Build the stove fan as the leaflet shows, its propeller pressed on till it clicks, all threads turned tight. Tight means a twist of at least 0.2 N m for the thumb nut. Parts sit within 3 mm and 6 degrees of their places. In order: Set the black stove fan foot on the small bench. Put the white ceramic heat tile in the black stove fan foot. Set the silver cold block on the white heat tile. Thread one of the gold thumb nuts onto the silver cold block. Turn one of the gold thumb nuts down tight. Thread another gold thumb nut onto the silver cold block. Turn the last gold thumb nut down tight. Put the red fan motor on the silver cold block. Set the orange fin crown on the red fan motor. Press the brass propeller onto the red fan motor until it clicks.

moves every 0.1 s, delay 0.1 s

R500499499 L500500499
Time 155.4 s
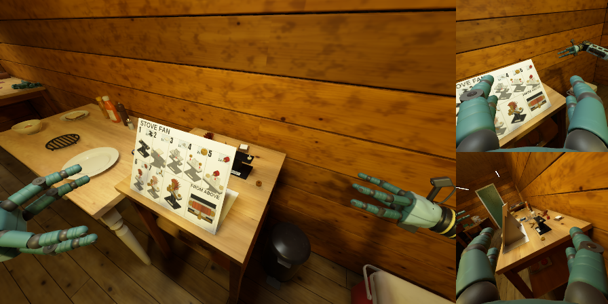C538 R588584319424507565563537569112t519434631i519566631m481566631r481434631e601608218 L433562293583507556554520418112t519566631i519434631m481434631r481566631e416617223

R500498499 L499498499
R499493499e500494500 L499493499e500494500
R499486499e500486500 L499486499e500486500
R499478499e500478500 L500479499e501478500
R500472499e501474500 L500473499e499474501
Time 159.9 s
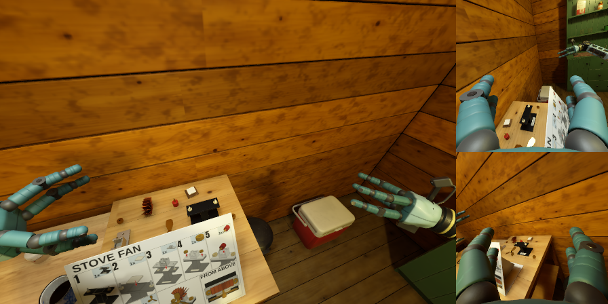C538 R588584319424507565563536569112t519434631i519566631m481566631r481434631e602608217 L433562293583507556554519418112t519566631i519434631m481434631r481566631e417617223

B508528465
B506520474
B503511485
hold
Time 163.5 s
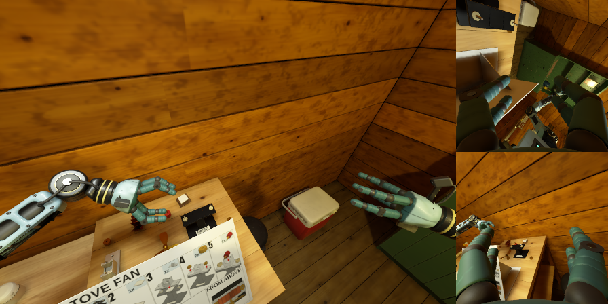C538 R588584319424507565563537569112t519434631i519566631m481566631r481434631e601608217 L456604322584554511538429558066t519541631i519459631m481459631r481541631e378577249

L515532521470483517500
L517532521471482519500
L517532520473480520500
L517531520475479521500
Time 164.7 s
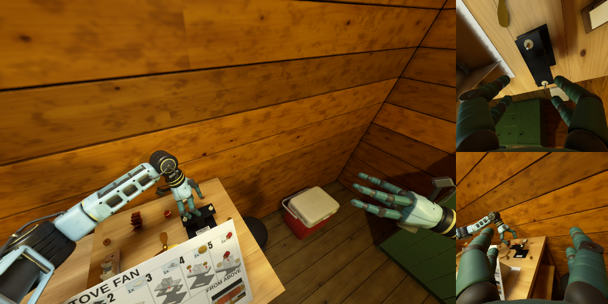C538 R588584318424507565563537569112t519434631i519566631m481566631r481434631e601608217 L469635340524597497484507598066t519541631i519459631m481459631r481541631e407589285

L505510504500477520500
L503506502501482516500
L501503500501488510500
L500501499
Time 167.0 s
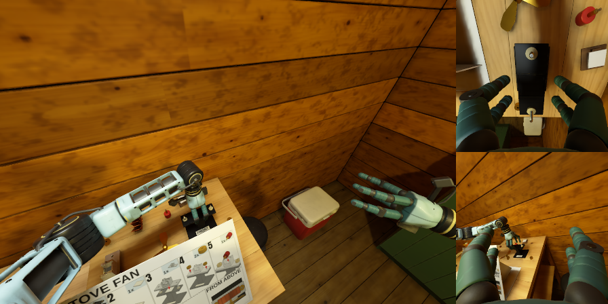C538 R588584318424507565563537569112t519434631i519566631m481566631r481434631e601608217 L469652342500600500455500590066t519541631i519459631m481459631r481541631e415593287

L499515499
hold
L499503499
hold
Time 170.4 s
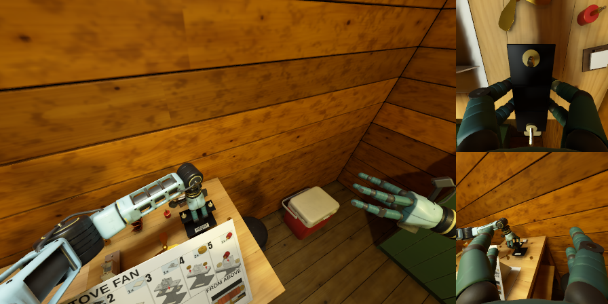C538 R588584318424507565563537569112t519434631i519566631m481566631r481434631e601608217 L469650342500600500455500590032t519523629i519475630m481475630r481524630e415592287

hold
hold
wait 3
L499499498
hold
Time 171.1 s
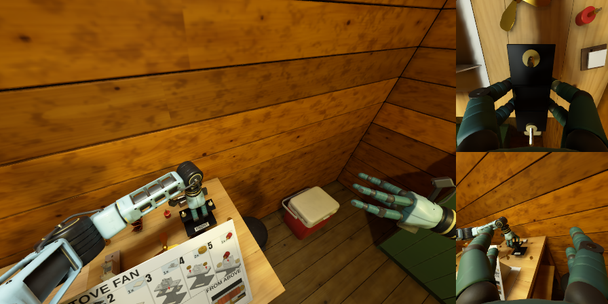C538 R588584318424507565563537569112t519434631i519566631m481566631r481434631e601608217 L469650342500600500455500590032t519523629i519475630m481475630r481524630e415593287

hold
hold
L500497499500507500500
L500496499500514500500t499471486
L501495500500523500500
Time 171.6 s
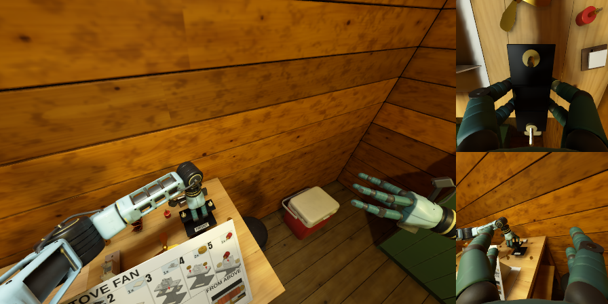C538 R588584318424507565563537569112t519434631i519566631m481566631r481434631e601608217 L469650342500600500459500591032t519523629i519475630m481475630r481524630e415593287

L501494501500529500500
L502495501500533499500
L503495502500535499500
L503496502500535499500
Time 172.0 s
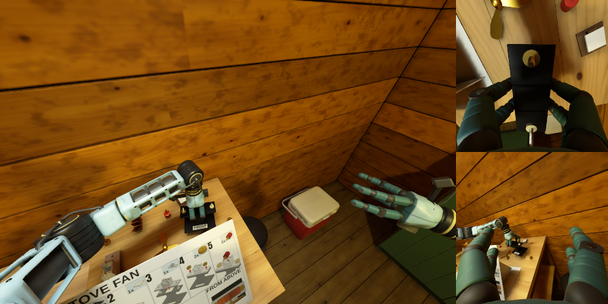C538 R588584318424507565563537569112t519434631i519566631m481566631r481434631e601608217 L470649342500600500491500600032t519523629i519475630m481475630r481524630e415591289

L504496502500535500500
L504496502500535500500
L504497502500535500500
L504498503500535499500
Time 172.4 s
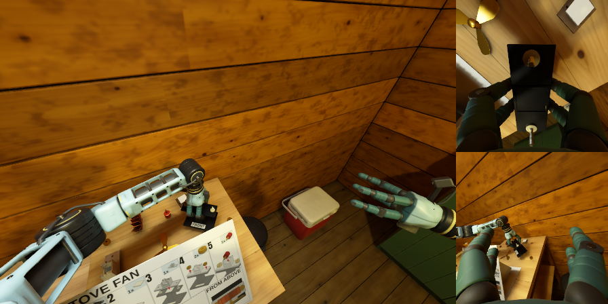C538 R588584318424507565563537569112t519434631i519566631m481566631r481434631e601608217 L471648343500600499531501595032t519523629i519475630m481475630r481524630e416588291

L504499503500535499500
L503499503501535499500
L503500503501535500500
L503501502500535500500
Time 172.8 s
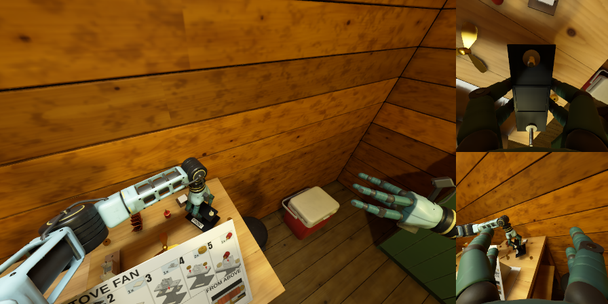C538 R588584318424507565563537569112t519434631i519566631m481566631r481434631e601608217 L473648345501600499566500575032t519523629i519475630m481475630r481524630e417587292

L503503502500534500500
L503505502500533500500
L502506501500532499500
L501507500500528500500
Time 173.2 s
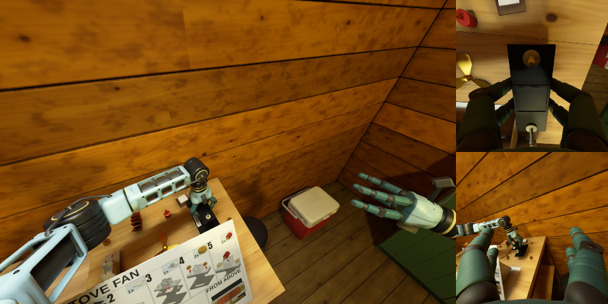C538 R588584318424507565563537569112t519434631i519566631m481566631r481434631e601608217 L474651346500600499592501539032t519523629i519475630m481475630r481524630e419586294

L500506500500522499500
L499504499500513500500
hold
L500498499501502500500
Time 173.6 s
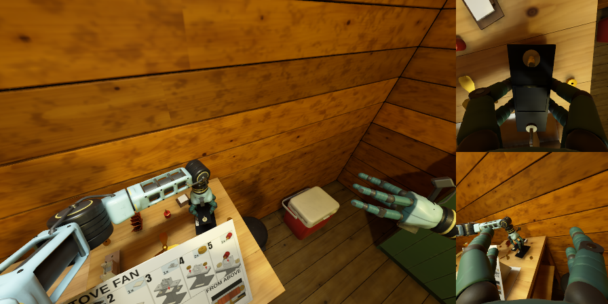C538 R588584318424507565563537569112t519434631i519566631m481566631r481434631e601608217 L474653346500600498598500520032t519523629i519475630m481475630r481524630e420586294

L500497499
hold
hold
L499504498
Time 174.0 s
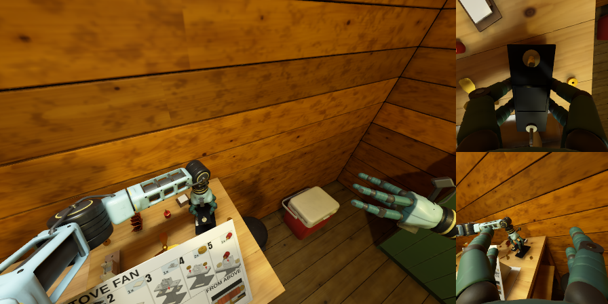C538 R588584318424507565563537569112t519434631i519566631m481566631r481434631e601608217 L474653346500600499598500519032t519523629i519475630m481475630r481524630e420586294

L498510498
L498512498
L499509499
L499506499
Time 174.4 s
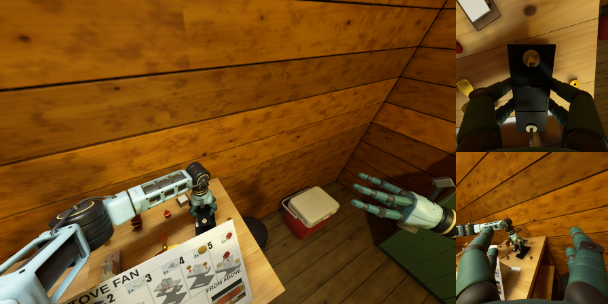C538 R588584318424507565563537569112t519434631i519566631m481566631r481434631e601608217 L474656346500600499598500519032t519523629i519475630m481475630r481524630e420587293

L500504499
L499502498
hold
hold
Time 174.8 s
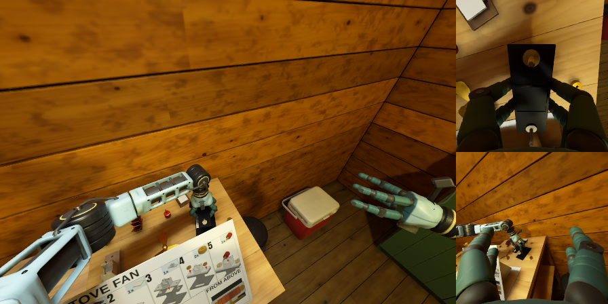C538 R588584318424507565563537569112t519434631i519566631m481566631r481434631e601608217 L474658346500600499598500519032t519523629i519475630m481475630r481524630e421587293

L499501499500500500500t500485495i500527490m500527489r500474490
Lt500499500i500499500m500499500r500500501
Lt500502500i500498500m500498500r500502500
Lt500504500i500496500m500496500r500504500
Lt500511501i500491501m500491501r500511500
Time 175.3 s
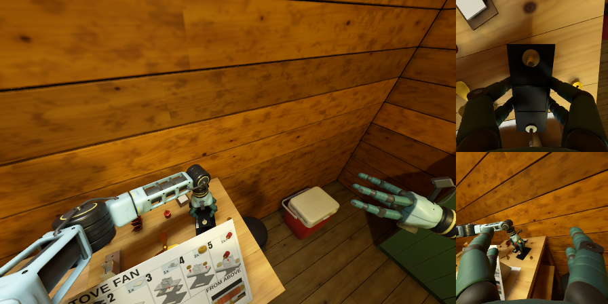C538 R588584318424507565563537569112t519434631i519566631m481566631r481434631e601608217 L474658346500600499598500519038t519526629i519472630m481472630r481526630e421588294

Lt500517501i500484500m500484500r500516500
Lt500513501i500488501m500488501r500513501
Li500493500m500493500
hold
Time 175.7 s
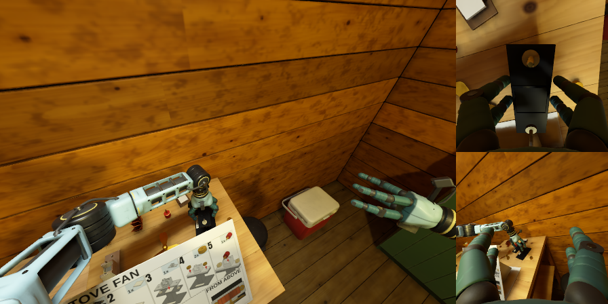C538 R588584318424507565563537569112t519434631i519566631m481566631r481434631e601608217 L474658346500600499598500519067t519541631i519459631m481458631r481541631e421588294

L499499499
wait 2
L499486499
L499473499
L499457500
L499449500500502499500
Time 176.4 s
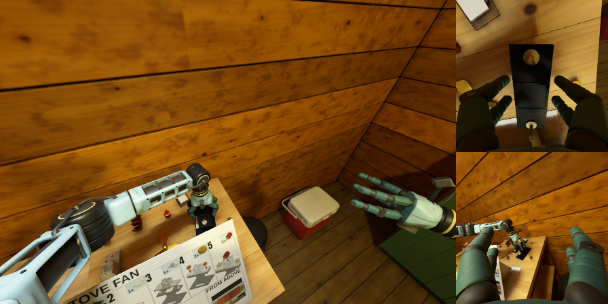C538 R588584318424507565563537569112t519434631i519566631m481566631r481434631e601608217 L474651346500600499598500519067t519541631i519458631m481458631r481541631e419585294

L498449506501509495500
L497455512503517490500
L494464522506525486500
L489472530510529484500
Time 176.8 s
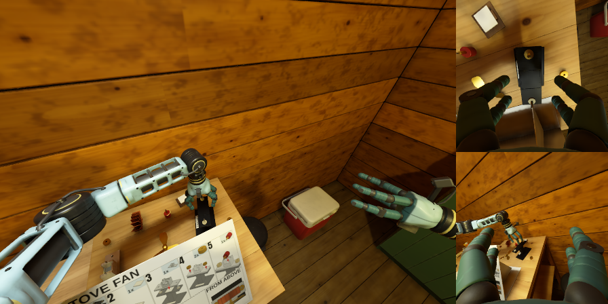C538 R588584318424507565563537569112t519434631i519566631m481566631r481434631e600608217 L474637349507600501599493508067t519541631i519458631m481458631r481541631e414580295

L480483536513531484500
L472494537515531486500
L462509535518530488500
L454522531520529491500
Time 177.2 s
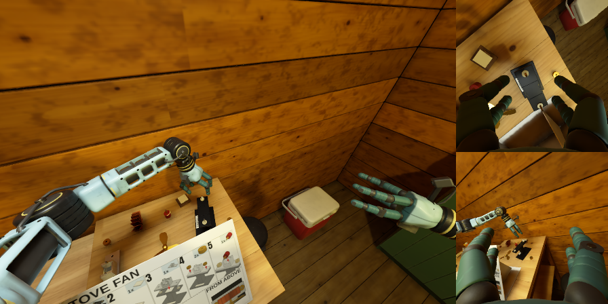C538 R588584318424507565563537569112t519434631i519566631m481566631r481434631e601608217 L467632362528596510591477466067t519541631i519458631m481458631r481541631e409578293

L448534524521527494500
L444543517522525497500
L446549511521523500500
L450551506520520502500
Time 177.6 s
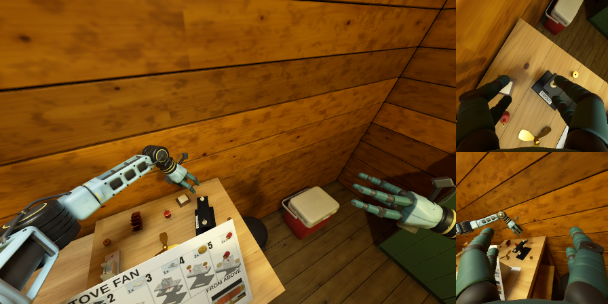C538 R588584318424507565563537569112t519434631i519566631m481566631r481434631e601608217 L452643370537590520577482439067t519541631i519458631m481458631r481541631e403583287

L463547503517517504500
L476540501514513504500
L489526500509509504500
hold
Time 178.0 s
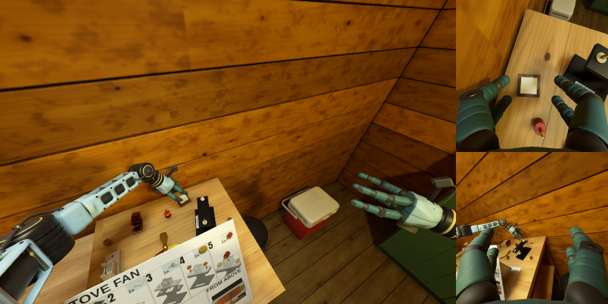C538 R588584318424507565563537569112t519434631i519566631m481566631r481434631e601608217 L440658372539587529564497423067t519541631i519458631m481458631r481541631e403588283

L499503499502501501500
hold
hold
hold
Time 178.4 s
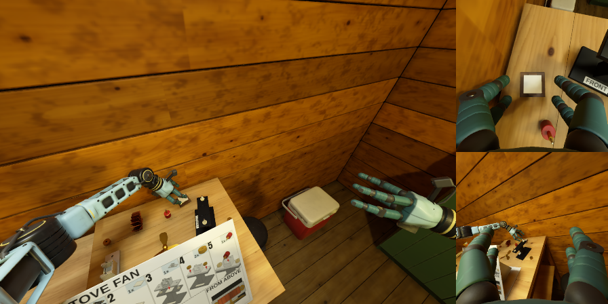C538 R588584318424507565563537569112t519434631i519566631m481566631r481434631e601608217 L440660372539587531562500422067t519541631i519458631m481458631r481541631e403588283

L504507501t500494500i500505500m500506500r500495500
L509514504
L512520506i500505500r500495500
L512521507t500496500i500505500m500505500r500495500
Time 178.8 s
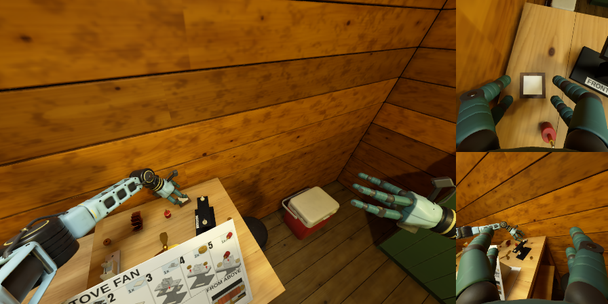C538 R588584318424507565563537569112t519434631i519566631m481566631r481434631e601608217 L441662373539587531562500422059t519537631i519462631m481462631r481538631e407590285

L509518505t500496500i500506500m500506500r500494500
L506512503t500484497i500524495m500524495r500477495
L503506501t500494500i500509499m500509499r500491499
Lt500503501i500497501m500497501r500503501
